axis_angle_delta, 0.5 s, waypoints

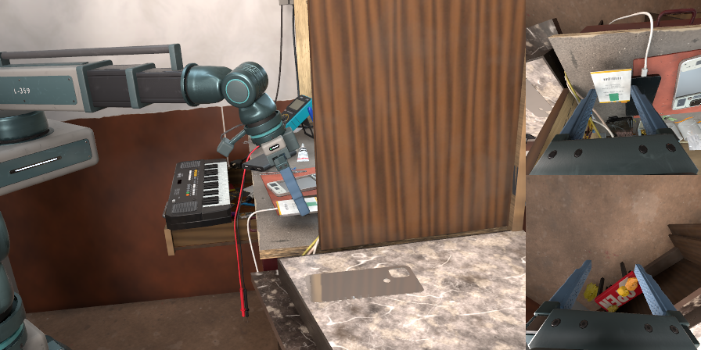R 793 -170 31, 0 0 -100, 0 100 0, 80. L 642 414 45, 24 25 -94, -73 68 0, 63. Camera 1184 -248 413, -65 68 -34, 74 67 -8

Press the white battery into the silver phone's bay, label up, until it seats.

right position: 0.0 0.0 0.0; rotation: 0.02 -1.00 -0.08 0.1
left position: -8.0 10.4 0.1; rotation: 0.01 -0.01 1.00 10.4; gripper: 6.0
